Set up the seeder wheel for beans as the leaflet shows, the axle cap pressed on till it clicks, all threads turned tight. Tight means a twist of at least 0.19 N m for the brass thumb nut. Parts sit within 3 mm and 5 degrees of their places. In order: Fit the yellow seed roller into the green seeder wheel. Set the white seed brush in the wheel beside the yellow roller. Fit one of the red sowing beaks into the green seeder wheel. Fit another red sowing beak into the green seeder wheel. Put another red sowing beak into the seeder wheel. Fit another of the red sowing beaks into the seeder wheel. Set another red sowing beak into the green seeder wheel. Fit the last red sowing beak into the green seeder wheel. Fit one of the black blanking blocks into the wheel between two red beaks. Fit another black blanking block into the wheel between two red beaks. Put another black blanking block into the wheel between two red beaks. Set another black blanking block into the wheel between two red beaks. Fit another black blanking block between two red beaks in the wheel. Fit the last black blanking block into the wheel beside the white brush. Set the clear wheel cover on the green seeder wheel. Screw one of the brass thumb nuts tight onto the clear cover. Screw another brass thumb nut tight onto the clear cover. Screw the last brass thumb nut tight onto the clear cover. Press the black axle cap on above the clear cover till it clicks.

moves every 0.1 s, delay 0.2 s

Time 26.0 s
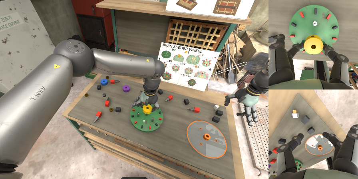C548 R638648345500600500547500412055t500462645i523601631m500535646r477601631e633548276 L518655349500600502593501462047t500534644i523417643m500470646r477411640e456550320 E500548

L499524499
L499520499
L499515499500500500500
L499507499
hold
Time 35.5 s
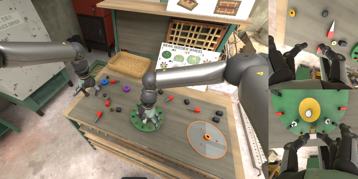C548 R514663336499600500593501464015t500482644i523578645m500515646r477578645e578559320 L431649372500600500600500496034t500527645i523398629m500475647r477399631e400543312 E500548

hold
hold
R500499504501500499500
R499499509
R499500507500499499500
R500502501
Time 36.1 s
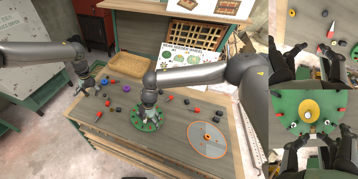C548 R515663337500600500593500464015t500482644i523578645m500515646r477578645e578559320 L431649372500600500600500496034t500527645i523398629m500475647r477399631e400543312 E500548

R501506499
R501509498
R500511498
R500511499
R501507499
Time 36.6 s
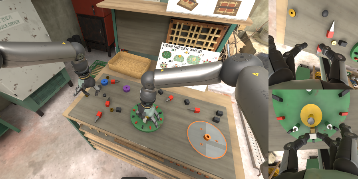C548 R514665339501600500594499465015t500482644i523578645m500515646r477578645e576560320 L432649372500600500600500496034t500527645i523398629m500475647r477399631e400543312 E500548

hold
hold
Rt500508497m500488496
Rt500503499m500496499
Rt500499500m500501500
hold
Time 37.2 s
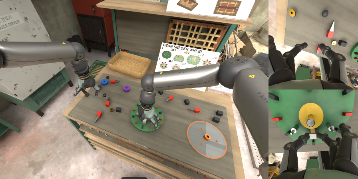C548 R514669339501600500594499465015t500482644i523578645m500515646r477578645e576562320 L432649372500600500600500496034t500527645i523398629m500475647r477399631e400543312 E500548

Rt500499500
Rt500499500m500501500
Rt500497500m500503500
Rt500496500m500504500
Rm500502500
R500499499t500499500i500511494m500502500r500511494
R500497499i500516491m500502500r500514492
R500490499i500519488r500514492
